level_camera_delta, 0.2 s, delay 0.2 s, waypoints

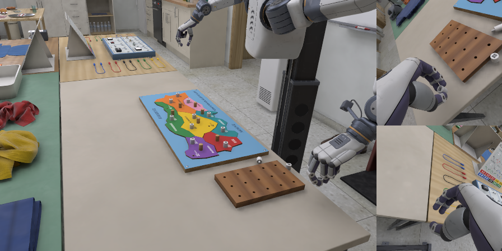R -16 380 1774, 0 100 0, -100 0 -1, 23, tips 15 28 124, 24 66 125, 6 66 125, -10 40 66, -21 40 59. L 357 487 648, 0 100 -1, 99 0 16, 8, tips 15 -37 124, 24 -60 125, 7 -59 125, -10 -42 56, -22 -42 51. Base. Camera 549, 1 46 89, 100 -1 0

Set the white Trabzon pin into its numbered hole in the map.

R500500500500500500501t500500500i500500500m500501500r500501500l500500500 L420485563500500500492t501489497i499506498m500504498r500500500l501501501 B500500500
